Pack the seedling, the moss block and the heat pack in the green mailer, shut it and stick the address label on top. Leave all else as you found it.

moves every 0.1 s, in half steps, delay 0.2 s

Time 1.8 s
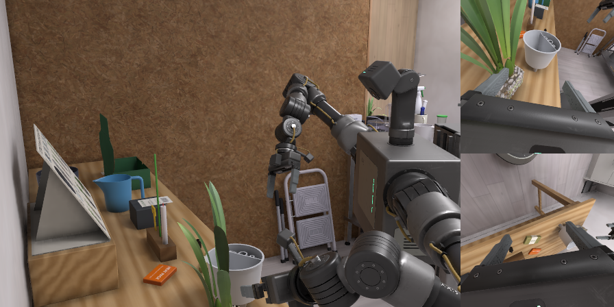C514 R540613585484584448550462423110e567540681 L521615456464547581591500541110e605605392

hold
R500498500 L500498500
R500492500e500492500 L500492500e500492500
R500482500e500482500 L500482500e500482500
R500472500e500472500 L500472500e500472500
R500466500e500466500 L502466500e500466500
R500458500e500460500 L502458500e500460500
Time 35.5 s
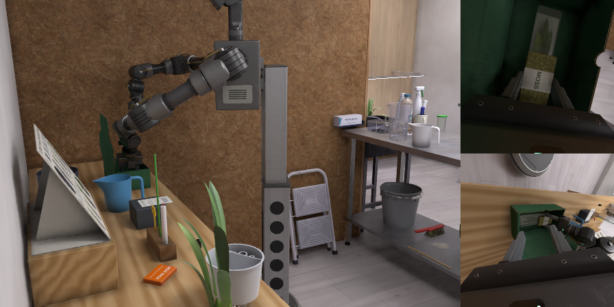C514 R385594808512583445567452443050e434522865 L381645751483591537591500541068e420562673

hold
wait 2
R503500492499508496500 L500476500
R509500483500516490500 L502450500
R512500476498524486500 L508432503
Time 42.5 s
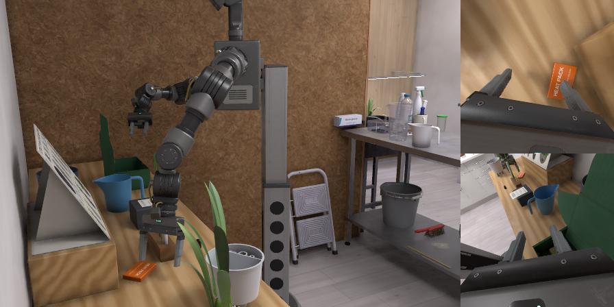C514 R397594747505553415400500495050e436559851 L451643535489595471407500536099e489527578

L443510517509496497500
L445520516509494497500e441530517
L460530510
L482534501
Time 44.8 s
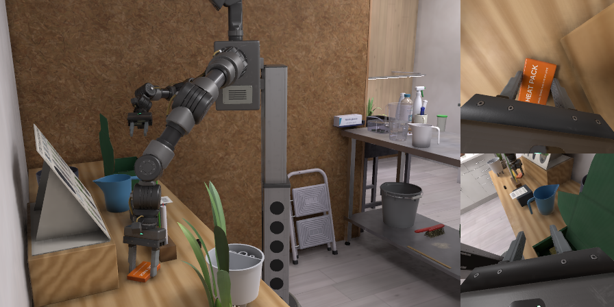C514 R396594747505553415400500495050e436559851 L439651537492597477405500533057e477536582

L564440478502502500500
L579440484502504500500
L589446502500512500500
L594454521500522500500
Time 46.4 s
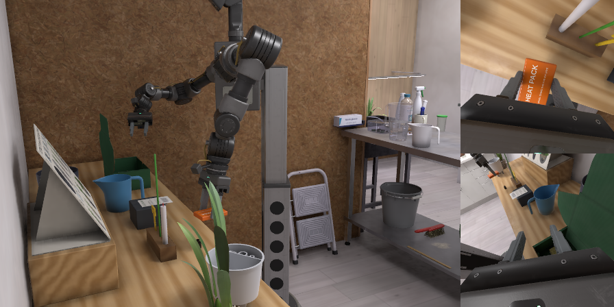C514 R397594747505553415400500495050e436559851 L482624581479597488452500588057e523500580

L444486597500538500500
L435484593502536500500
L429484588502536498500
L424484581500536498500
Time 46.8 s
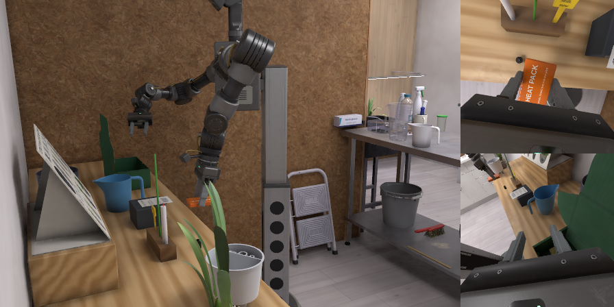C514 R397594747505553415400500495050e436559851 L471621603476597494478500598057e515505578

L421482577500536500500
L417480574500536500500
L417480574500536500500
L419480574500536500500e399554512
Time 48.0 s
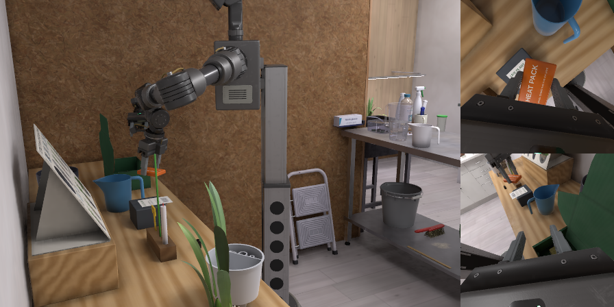C514 R397594747505553415400500495050e436559850 L422609655480597513556500583057e454531592

L449484565500528502500e431480550
L464488547500520500500e452480537
L482494524500510500500e475486518
L495498507e493496503
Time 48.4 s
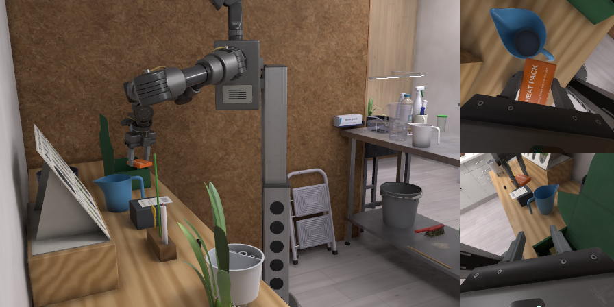C514 R396594747505553415400500495050e436559850 L410606670483597517574501568057e438527603

Le500498498
hold
hold
hold
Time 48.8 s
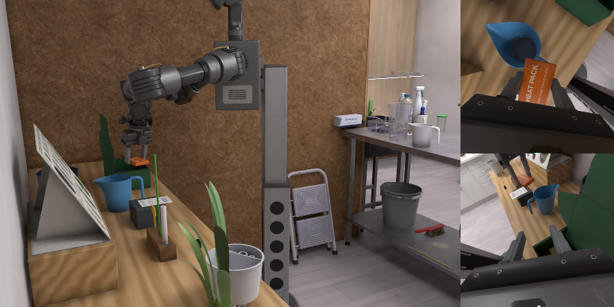C514 R397594747505553415400500494050e436559851 L408606672484597518575500566057e437526604

B499500504
B498500511
B496500520
B495500528
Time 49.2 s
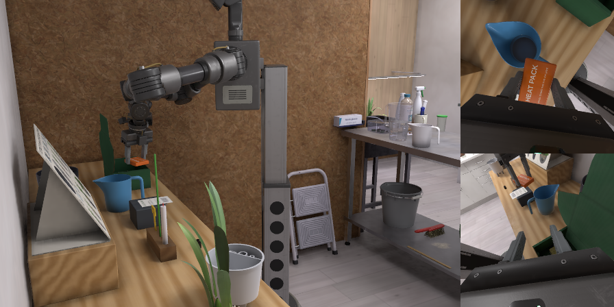C514 R397594746505553415400500494050e435559849 L409606671484597518575500566057e439526602

L503498496 B493500535
R501500496 B492500542
B490500549
L502500499 B489499556
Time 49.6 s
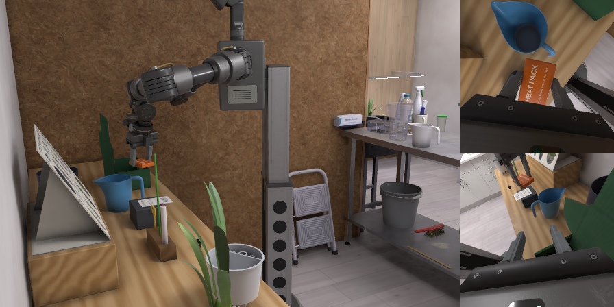C514 R399594735513553416401500485050e427559840 L418606662482597516569500573057e456526595

B488499562
B487499566
R503498499 B486499570
L502498501 B485499575
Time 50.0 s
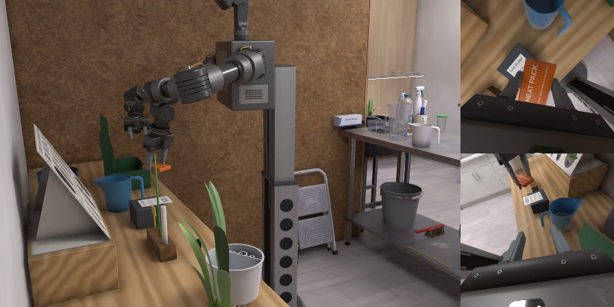C514 R405594714527553420405500468050e415559822 L437606645480597513555500583057e488526586

R502498501 B484499580
B484499581
B484499583
L502500501 B483499585
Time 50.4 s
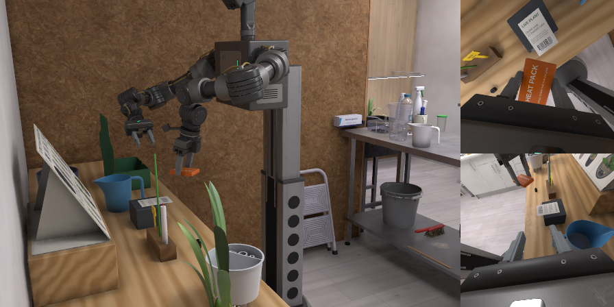C514 R420594689544553428415500448050e405559796 L466606629478597508535500594057e530526583

B483499584
B483499584
B484499584
L501498502 B484499581
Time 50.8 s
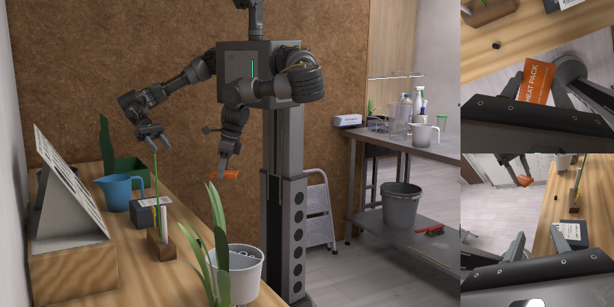C514 R442594666561553441431500428050e401559765 L502606619476597502510500599057e576526591

R500500500 B485499578
B485499574
B486499571
B487499566
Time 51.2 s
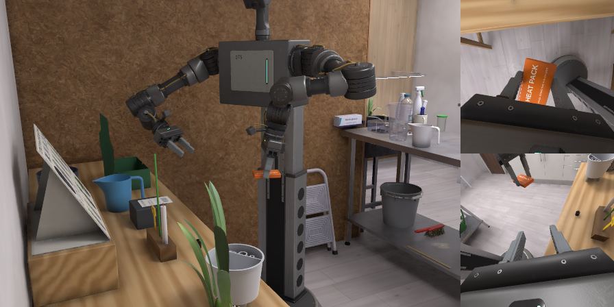C514 R468594650573553457450500414050e404559737 L537606619476597496487500599057e615526608

B488499559
R498500501 B489499553
L496500501 B491499546
R496500501 B492499541
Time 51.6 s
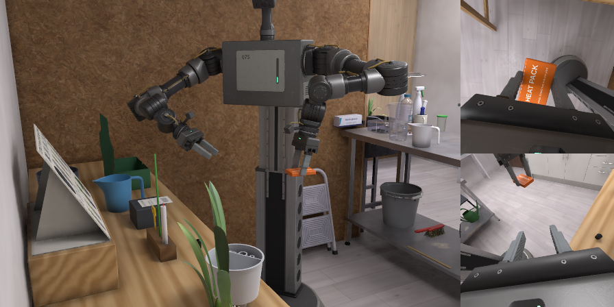C514 R491594642580553472467500406050e411559716 L565606625477597492468500595057e642526628

R496500501 B493499533
B495499524
L498498500 B497499517
R496500500 L496498498 B498500509
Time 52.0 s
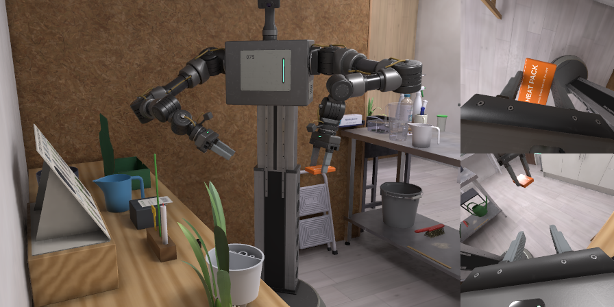C514 R505594639583553481478500402050e416559705 L580606631478597489457500590057e655526641

B497500500
B489500487
B478500472
R499496508 B466501457
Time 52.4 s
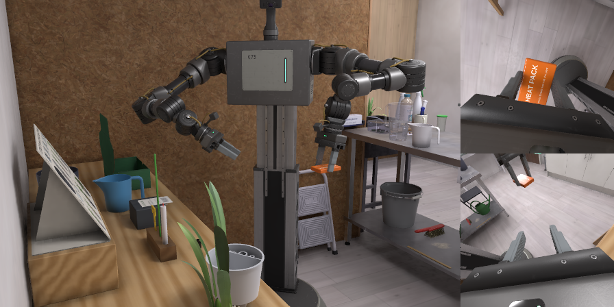C514 R507594640583553483480500402050e417559707 L582606632479597489456500590057e656526643

R498494514 L500494512498502500500 B455502444
L498494511 B447503435
B441504428
R501500502500502500500 B438504425
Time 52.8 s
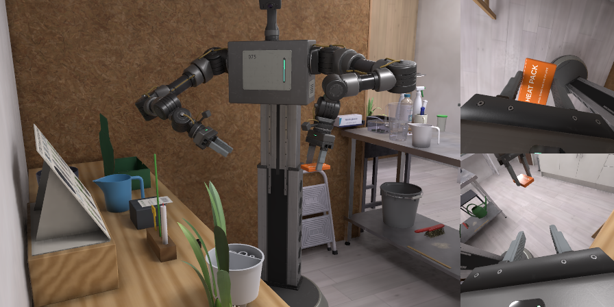C514 R497594661580553472467500405050e417559744 L571606644477597492468500595057e643526645

L502500499 B437504426
B437504426
B443504431
R502498499 B449503440
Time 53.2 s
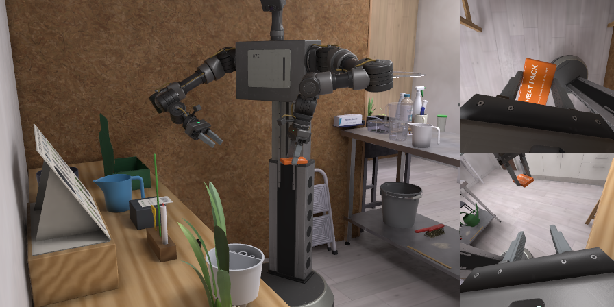C514 R487594700572553455447500415050e427559799 L555606667476597497490500600057e626526652

B458502451
L500504493 B468502463
R500502490 B479501476
L501502494 B491501492
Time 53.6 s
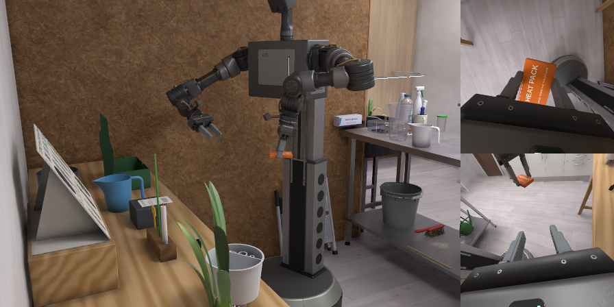C514 R486593732563553443433500426050e441559835 L547605687476597501507501600057e615526659

R500504493500498500500 L501502494
hold
hold
hold
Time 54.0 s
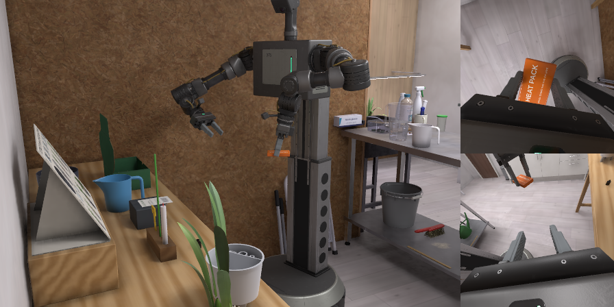C514 R486594736562553442431500427050e444559838 L547606690476597502510501599057e615526660

hold
hold
hold
hold
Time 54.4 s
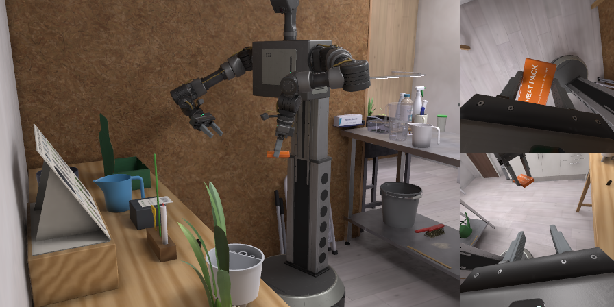C514 R486594736562553442432500427050e444559838 L547606690476597502510501599057e615526660

B501500499
B506500494
B516500484
B528499471
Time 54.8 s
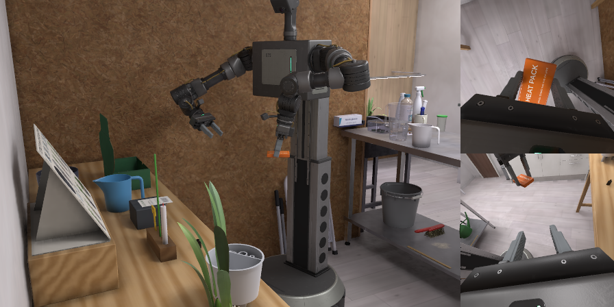C514 R486594736562553442431500427050e443559838 L546606690476597502510500599057e613526659

B538498458
R486506496 L486504496 B548498449
B555497445
B561496438
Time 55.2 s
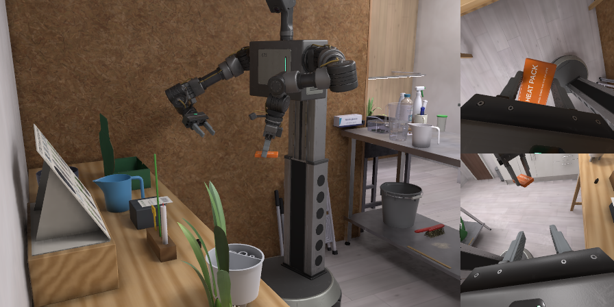C514 R470594737556553436425499434050e435559844 L526606685476597504519501598057e585526647

B564496434
B566496434
R498502503 B564496436
B561496439
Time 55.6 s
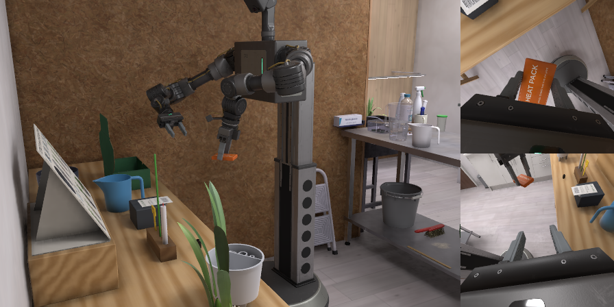C514 R436594743543553427414500449050e421559855 L481606682477597508537500593057e531526634

L501498503 B555496445
R505496503 B548497453
B539498463
B529498474
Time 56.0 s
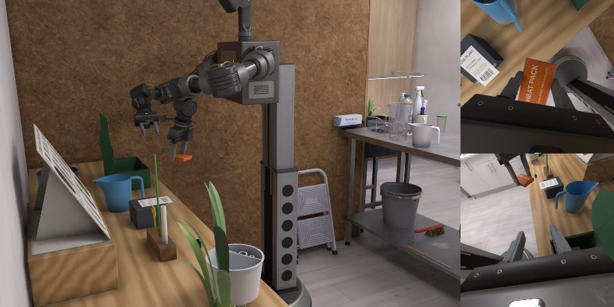C514 R404594755530553421406500465050e412559867 L438606687480597513553500585057e482526630

R508496497 L508498497 B518499484
R508496497
hold
L509496499
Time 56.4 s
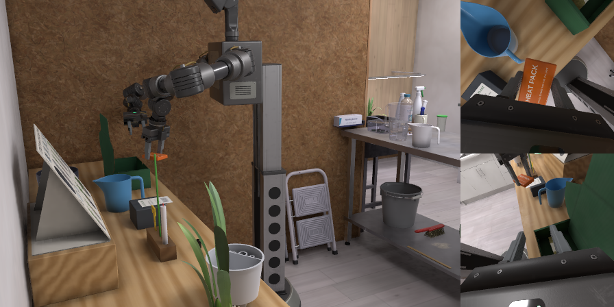C514 R392594761524553419404500472050e408559871 L421606691481597514559500581057e466526631

R504498500
hold
hold
hold
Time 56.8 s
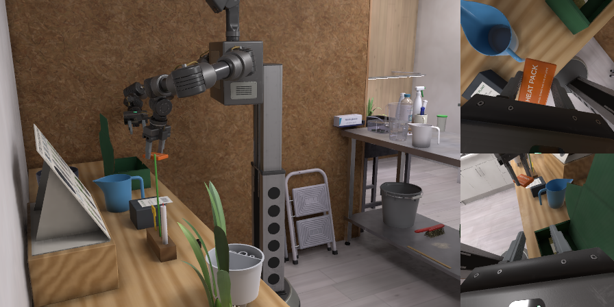C514 R394594761524553419404500471050e408559871 L423605691480597514559501581057e466526631

hold
hold
R485496515 L491500522500506500500
R463494532502500501500 L475504546500514500500
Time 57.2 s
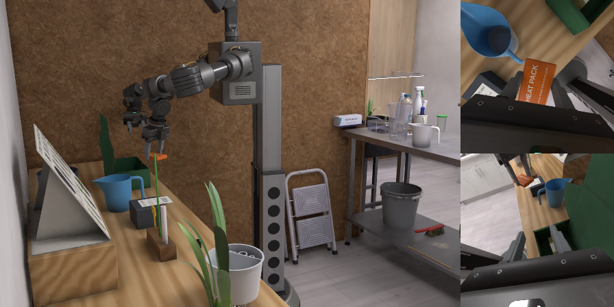C514 R393594761524553419404500472050e408559871 L422606691480597514559500581057e466526631

R440492551504500502500 L459506569500520500500
R428492564 L450508585500526500500
R423488568504500502500 L448508595500528500500
R424488568504500500500 L450506596500528500500
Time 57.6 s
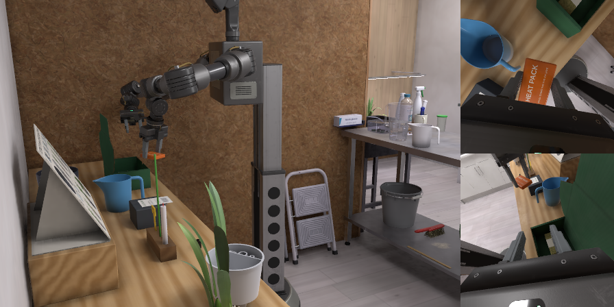C514 R384592769523554419404499472050e407553874 L416607701482597516567500574057e454528640

R425486567504500500500 L451506594502528501500
R426488565506500502500 L449506592502528501500
R421488565 L449508594502528501500e439500585
R423490566504500502500 L449508593499526502500
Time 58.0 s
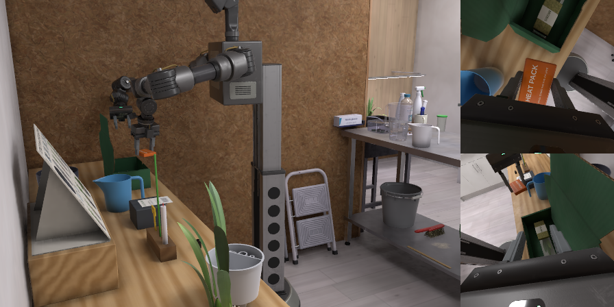C514 R368590783524556421404500472050e402543874 L405609722486597520582500558057e438531657

R425492567504500500500e466424451 L449508592499520502500
R424494564506500500500e462420424 L449508592500514500500
R430504554 L455512577
R438512541503502503500 L462516567501502503500
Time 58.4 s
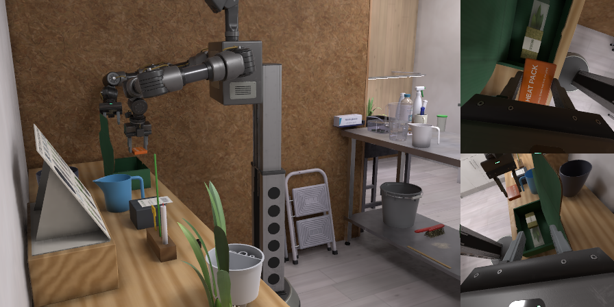C514 R352588798523558422404501472050e395528863 L394611742490597522590500543057e427531677

R451528530e493516443 L469524548
R471558512e501550455 L482534529
R488576497 L493536517
R498570488 L498522506
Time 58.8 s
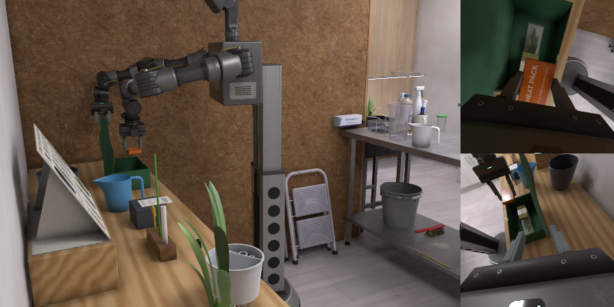C514 R339592806522560423404499472050e393530848 L386615755490597522591500541057e423534690

R503550486500500500500
R505526489
hold
hold
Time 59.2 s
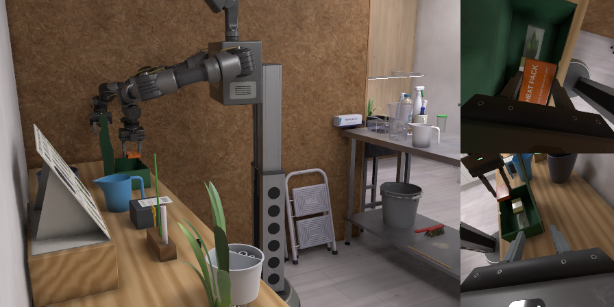C514 R339604805523560423404500472050e394539844 L386619756490597522591500541057e424536691

R502502501
L498508499
L490528494
L483550489
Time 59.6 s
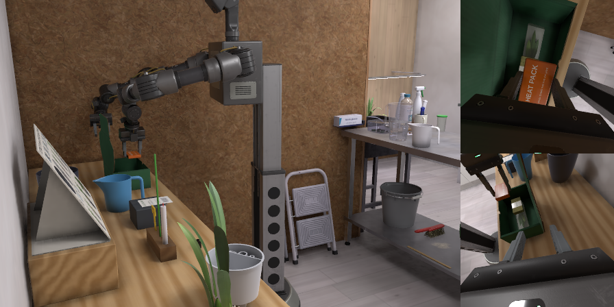C514 R339604805522560423404500472050e394539844 L386619756490597522591500541057e424536691

L479562487500500500500
L481564488
L488558493
L494546498
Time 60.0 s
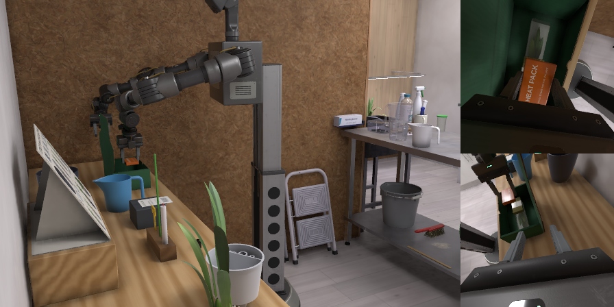C514 R339604804522560423404500472050e394539844 L382630754490597522591500541057e425542695

L499534497
L501522498500498500500
L500508500
L500502500500500500515
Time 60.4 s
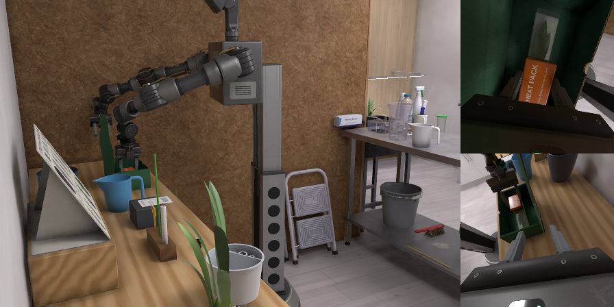C514 R339604804522560423404500472050e394539844 L381640753490597522591500541057e426547697

hold
hold
hold
hold
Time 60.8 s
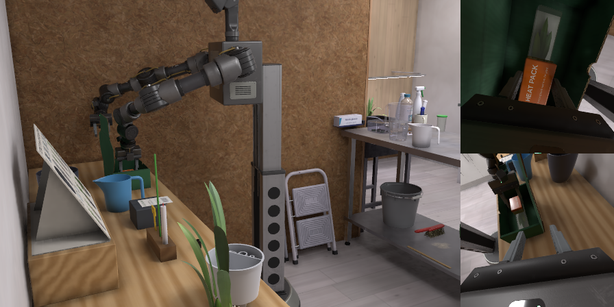C514 R339604804522560423404500472050e394539844 L381641753490597522591500541072e426547698

hold
L500476500
L502452501
L506436502
L513434505
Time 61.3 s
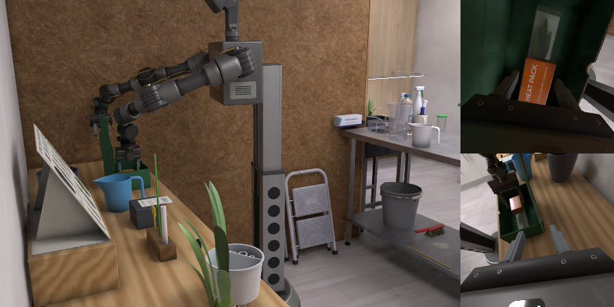C514 R339604804522560423404500472050e394539844 L381637753490597522591500541072e425544696

L517434507503492499500
L520442508506482496497
L517452505509472495500
L514462502510468496500
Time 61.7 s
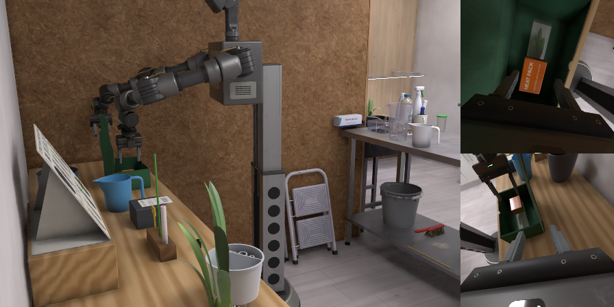C514 R339604804522560423404500472050e394539844 L384623755489597523589499545072e424538690

L516472493510466496500
L521480485511466494500
L522486479513466495500
L522490477514464493497
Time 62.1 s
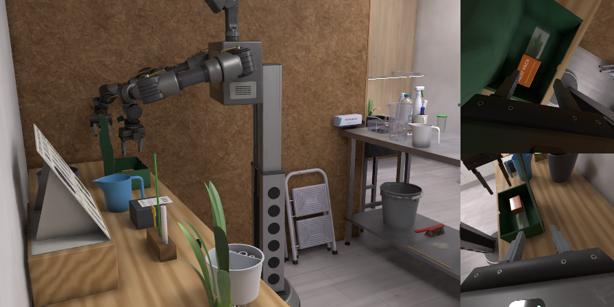C514 R339604804522560423404500472050e394539844 L387616754486595527576492565069e427538683

L523492475514466493500
L523494475514466493500
L521496474514466493500
L522498472514466493497
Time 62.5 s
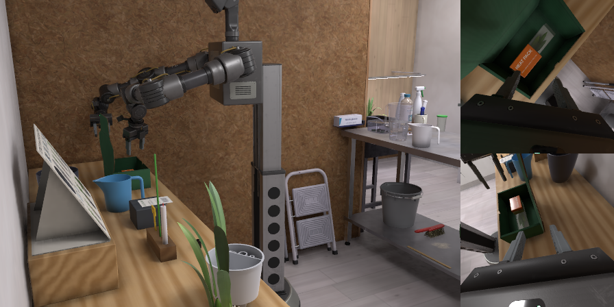C514 R339604804522560423404500472050e394539844 L392613749483593533556482581066e432542672

L522500472515468491500
L522500472515468491500
L522500472515468491500
L520500472515468491500
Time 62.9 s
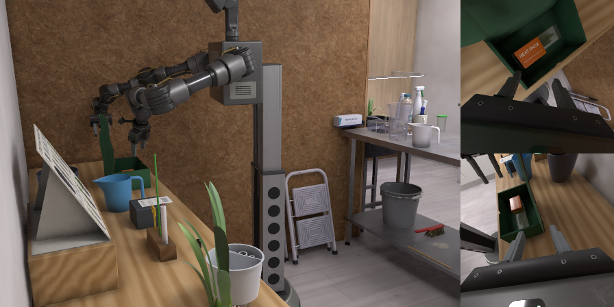C514 R339604804522560423404500472050e394539844 L397613743480590538533470590063e439546662

L520500472515468489500
L522500472515468489496
L522500472515468489500
L520502472515468489495
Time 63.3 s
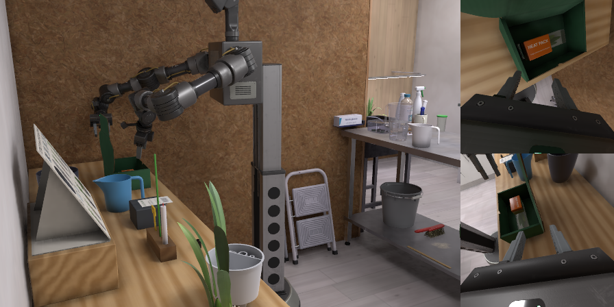C514 R339604804522560423404500472050e394539844 L401613737477588542508458591063e448550653

L520502472517470490500
L520500472518470488500
L518500471518470488500
L518500471518470488497
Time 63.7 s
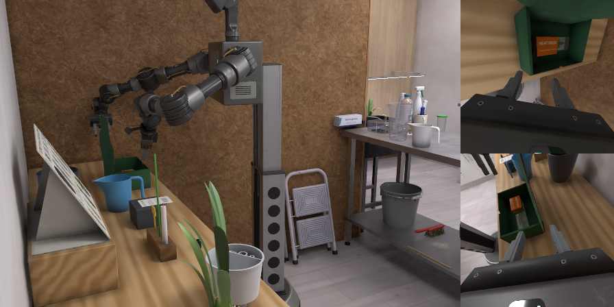C514 R339604804522560423404500472050e394539844 L406613731473584547483448584058e458553645

L517500470518470488500
L515498469517472485500
L513498469517472485500
L511498468519470486500
